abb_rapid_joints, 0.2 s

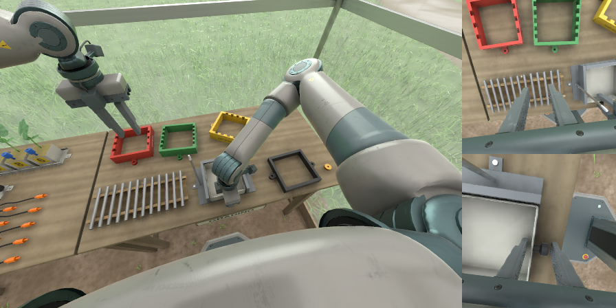R joints 85 17 -121 136 -118 73 36, 332 -61 27, 1 0 -100, -100 0 -1, 46. L joints 107 45 -96 116 -76 90 -109, 528 210 299, 0 0 -100, 0 -100 0, 38. Torso joints 763. Base. Camera 126 -17 657, 55 -14 -82, -25 -97 0
T_ROB_R: MoveAbsJ [84.9,16.5,-121.0,136.3,-118.5,72.6,35.8], vmax, fine, tool0;
T_ROB_R: g_MoveTo 46.1;
T_ROB_L: MoveAbsJ [106.9,44.7,-95.8,116.3,-76.5,90.1,-109.0], vmax, fine, tool0;
T_ROB_L: g_MoveTo 38.1;
Set_torso [763.5];
Set_base [0.0,0.0,0.0];

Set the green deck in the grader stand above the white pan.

T_ROB_R: MoveAbsJ [87.3,16.7,-119.2,138.2,-115.4,73.2,36.2], vmax, fine, tool0;
T_ROB_L: MoveAbsJ [106.9,44.7,-95.9,116.3,-76.5,90.1,-109.0], vmax, fine, tool0;
Set_base [0.0,-0.1,0.0];
